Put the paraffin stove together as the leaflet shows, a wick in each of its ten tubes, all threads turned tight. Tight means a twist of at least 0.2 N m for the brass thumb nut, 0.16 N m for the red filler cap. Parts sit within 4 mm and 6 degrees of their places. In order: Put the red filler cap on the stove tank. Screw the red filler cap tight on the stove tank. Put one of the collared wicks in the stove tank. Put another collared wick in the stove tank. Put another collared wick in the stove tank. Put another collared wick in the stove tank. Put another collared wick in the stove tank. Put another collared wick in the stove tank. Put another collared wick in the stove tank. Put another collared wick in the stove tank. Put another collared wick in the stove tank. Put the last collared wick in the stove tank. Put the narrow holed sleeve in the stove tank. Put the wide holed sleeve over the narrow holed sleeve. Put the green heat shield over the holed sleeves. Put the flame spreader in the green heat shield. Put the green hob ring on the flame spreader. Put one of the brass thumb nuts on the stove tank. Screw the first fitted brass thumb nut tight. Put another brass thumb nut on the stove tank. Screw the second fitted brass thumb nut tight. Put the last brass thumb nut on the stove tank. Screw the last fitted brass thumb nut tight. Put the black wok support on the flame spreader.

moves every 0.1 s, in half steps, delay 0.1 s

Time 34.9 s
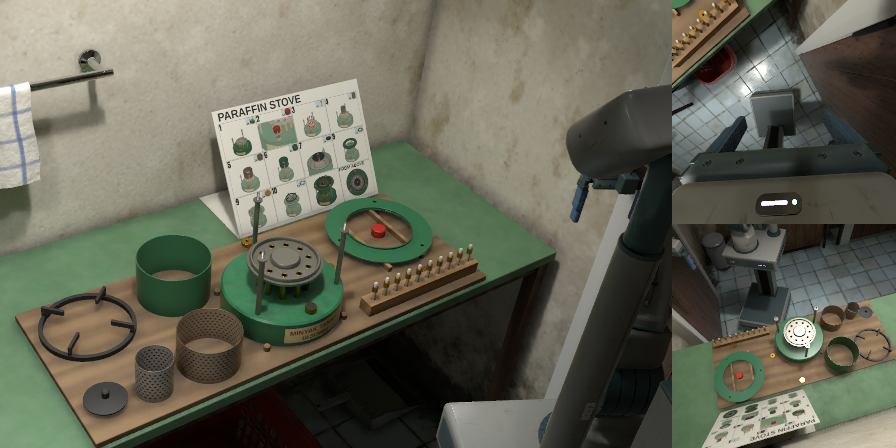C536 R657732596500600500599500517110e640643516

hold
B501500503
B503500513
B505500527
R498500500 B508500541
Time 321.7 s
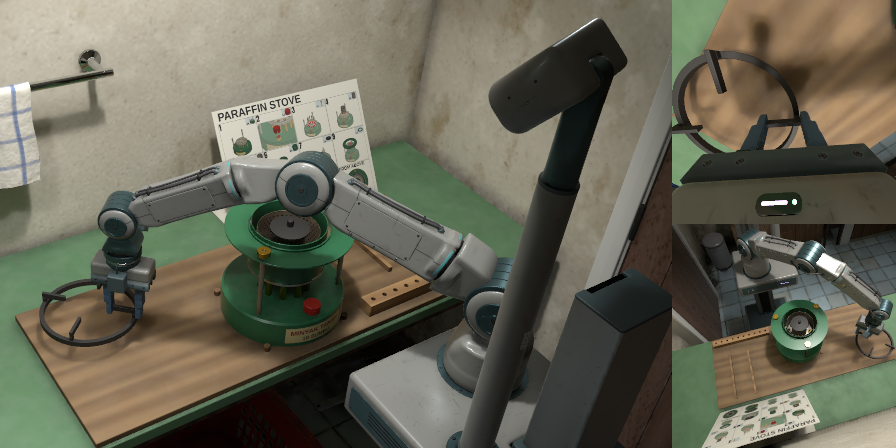C536 R434796572500600500599500487046e514707563

R545390514e551408517
R556398520
R566404522
R574412523
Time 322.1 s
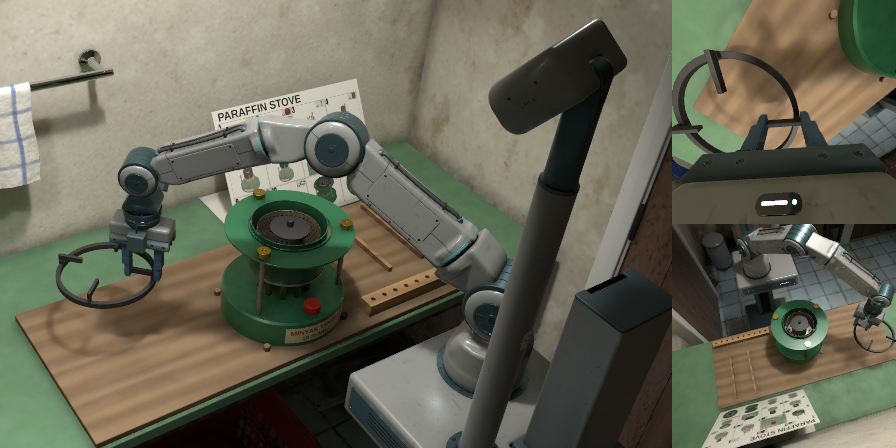C536 R444774575500600500599500487046e524688566

R581420526
R587428529
R594434530
R598440532
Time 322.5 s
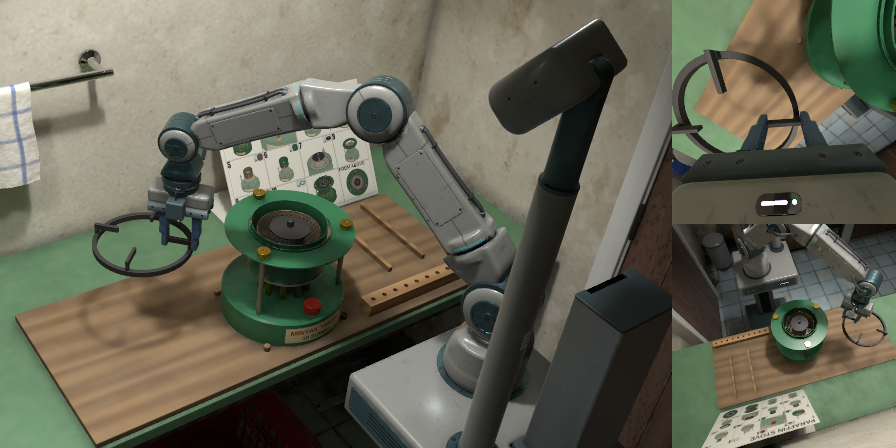C536 R461759581500600500599500487046e540671567

R600446532
R602454533e586444495
R604458533
R606464535
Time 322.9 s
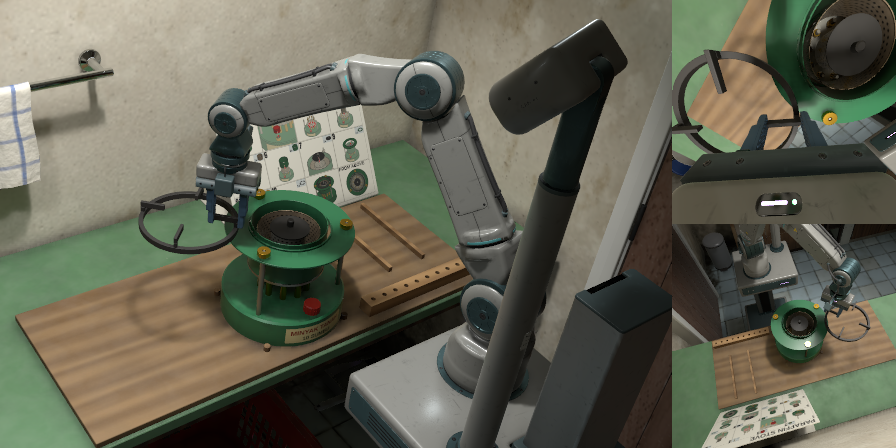C536 R481748587500600500599500487046e558657566

R606468535
R608474534500502500500
R608480534
R611490536
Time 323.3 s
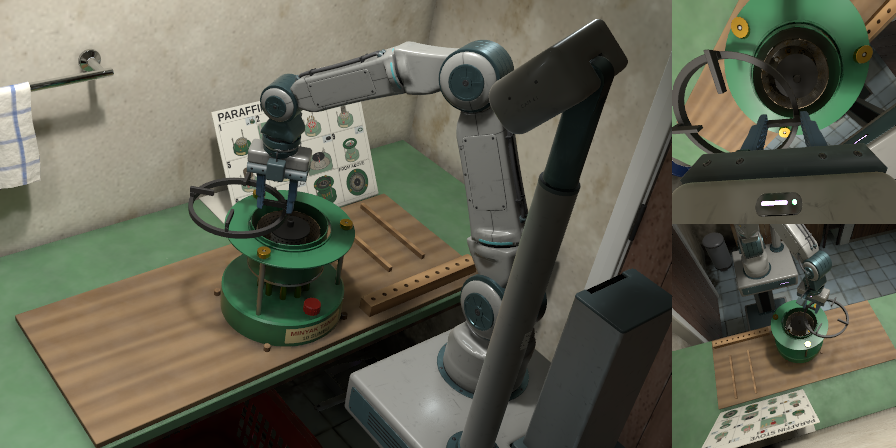C536 R504743594500600500599500487046e574648560

R606498535
R587512527
R560522519
R530522512
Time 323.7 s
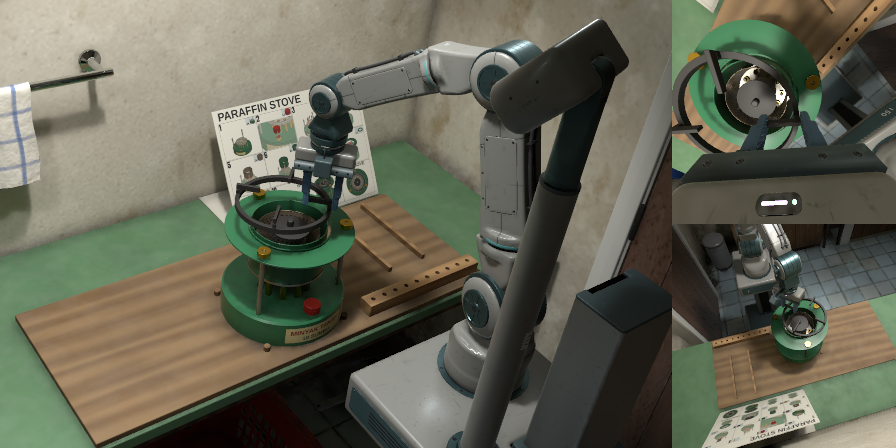C536 R524744600500600500599500486046e585644554

R511516504
R502510500
R498506498
R498504500
